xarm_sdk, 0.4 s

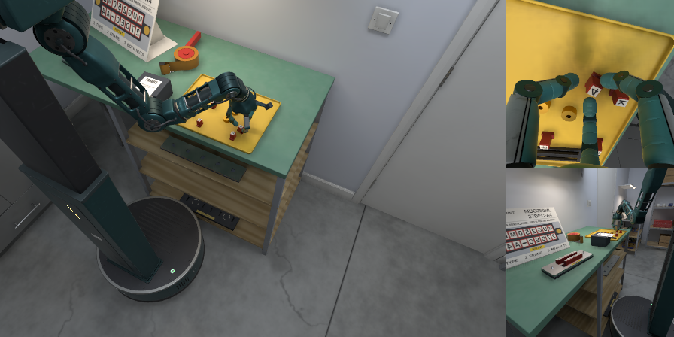R 377 -328 941, 0 0 -100, -96 29 0, 31, tips 0 -24 153, 21 12 152, -20 12 153. Base. Camera -354 -683 1836, 52 21 -82, 44 -90 5
arm.set_servo_cartesian([377.3, -328.4, 941.4, 179.9, 0.0, -107.2])
arm.set_gripper_position(178)
arm.move_thumb(0.0, -24.0, 152.7)
arm.move_index(21.0, 12.1, 152.2)
arm.move_middle(-20.1, 11.6, 152.6)
base.move(0.0, 0.0, 0.0)

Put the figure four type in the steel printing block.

arm.set_servo_cartesian([377.3, -328.1, 934.9, 180.0, 0.0, -107.2])
arm.set_gripper_position(170)
arm.move_thumb(0.0, -23.3, 152.7)
arm.move_index(20.7, 12.5, 152.3)
arm.move_middle(-18.8, 10.6, 152.6)
